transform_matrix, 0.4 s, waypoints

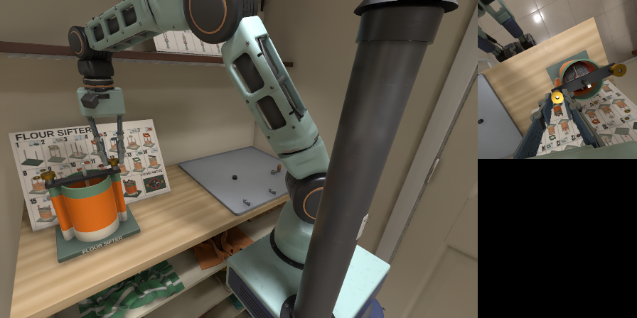R 489 279 236, 0 0 -100, 17 99 0, 25. Base. Camera -167 374 499, 70 -59 -40, -63 -78 6
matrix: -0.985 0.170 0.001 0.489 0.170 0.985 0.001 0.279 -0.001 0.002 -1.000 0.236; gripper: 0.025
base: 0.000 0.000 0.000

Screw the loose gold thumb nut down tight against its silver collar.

matrix: -0.492 0.871 0.002 0.490 0.871 0.492 0.001 0.278 0.000 0.002 -1.000 0.235; gripper: 0.000
